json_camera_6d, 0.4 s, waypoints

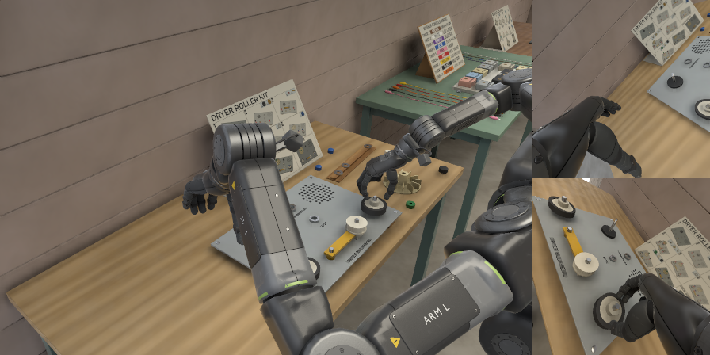R 315 49 1232, 1 84 54, -99 -6 10, 41, tips 15 19 124, 24 75 125, 7 75 125, -10 41 64, -21 39 58. L -76 77 772, 1 85 53, 58 42 -70, 96, tips 15 12 123, 21 -106 124, 4 -106 125, -13 -107 122, -28 -104 102. Base. Camera 774, -1 -85 -52
{"right": {"position": [0.315, 0.049, 1.232], "rotation": [-0.113, 0.534, -0.838, -0.994, -0.055, 0.099], "gripper": 0.041, "thumb": [0.015, 0.019, 0.124], "index": [0.024, 0.075, 0.125], "middle": [0.007, 0.075, 0.125], "ring": [-0.010, 0.041, 0.064], "little": [-0.021, 0.039, 0.058]}, "left": {"position": [-0.076, 0.077, 0.772], "rotation": [0.818, -0.310, 0.485, 0.576, 0.425, -0.699], "gripper": 0.096, "thumb": [0.015, 0.012, 0.123], "index": [0.021, -0.106, 0.124], "middle": [0.004, -0.106, 0.125], "ring": [-0.013, -0.107, 0.122], "little": [-0.028, -0.104, 0.102]}, "base": [0.000, 0.000, 0.000]}

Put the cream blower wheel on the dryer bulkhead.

{"right": {"position": [0.361, -0.005, 1.272], "rotation": [-0.213, 0.516, -0.830, -0.977, -0.105, 0.185], "gripper": 0.041, "thumb": [0.015, 0.018, 0.124], "index": [0.024, 0.075, 0.125], "middle": [0.006, 0.075, 0.125], "ring": [-0.010, 0.041, 0.066], "little": [-0.021, 0.039, 0.060]}, "left": {"position": [-0.077, 0.077, 0.772], "rotation": [0.816, -0.310, 0.488, 0.578, 0.426, -0.695], "gripper": 0.096, "thumb": [0.015, 0.012, 0.123], "index": [0.021, -0.106, 0.124], "middle": [0.004, -0.106, 0.125], "ring": [-0.013, -0.107, 0.122], "little": [-0.028, -0.104, 0.102]}, "base": [0.000, 0.000, -0.001]}
